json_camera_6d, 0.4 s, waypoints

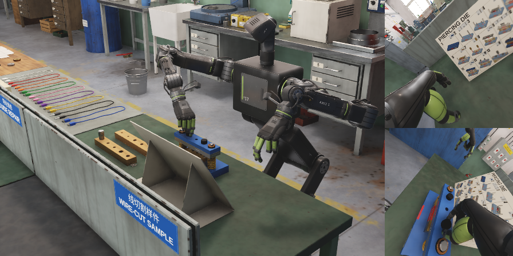R -16 17 1924, 2 91 41, 42 37 -83, 11, tips 15 30 125, 15 66 125, 7 44 66, -10 40 59, -21 40 54. L 259 90 1579, 3 91 41, 77 -28 57, 68, tips 15 -5 124, 24 -88 126, 6 -89 125, -10 -40 66, -21 -39 59. Base. Camera 939, -3 -91 -41
{"right": {"position": [-0.016, 0.017, 1.924], "rotation": [0.905, -0.194, 0.379, 0.425, 0.366, -0.828], "gripper": 0.011, "thumb": [0.015, 0.030, 0.125], "index": [0.015, 0.066, 0.125], "middle": [0.007, 0.044, 0.066], "ring": [-0.010, 0.040, 0.059], "little": [-0.021, 0.040, 0.054]}, "left": {"position": [0.259, 0.090, 1.579], "rotation": [-0.634, -0.297, 0.714, 0.773, -0.280, 0.570], "gripper": 0.068, "thumb": [0.015, -0.005, 0.124], "index": [0.024, -0.088, 0.126], "middle": [0.006, -0.089, 0.125], "ring": [-0.010, -0.040, 0.066], "little": [-0.021, -0.039, 0.059]}, "base": [0.000, 0.000, 0.000]}

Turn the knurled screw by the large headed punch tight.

{"right": {"position": [-0.016, 0.018, 1.924], "rotation": [0.991, 0.026, -0.130, -0.130, 0.406, -0.905], "gripper": 0.000, "thumb": [0.017, 0.038, 0.123], "index": [0.015, 0.063, 0.124], "middle": [0.007, 0.044, 0.066], "ring": [-0.010, 0.041, 0.059], "little": [-0.020, 0.040, 0.054]}, "left": {"position": [0.258, 0.091, 1.578], "rotation": [-0.634, -0.296, 0.714, 0.773, -0.280, 0.570], "gripper": 0.068, "thumb": [0.015, -0.005, 0.124], "index": [0.024, -0.089, 0.125], "middle": [0.006, -0.089, 0.125], "ring": [-0.010, -0.040, 0.066], "little": [-0.021, -0.039, 0.059]}, "base": [0.000, 0.000, 0.000]}
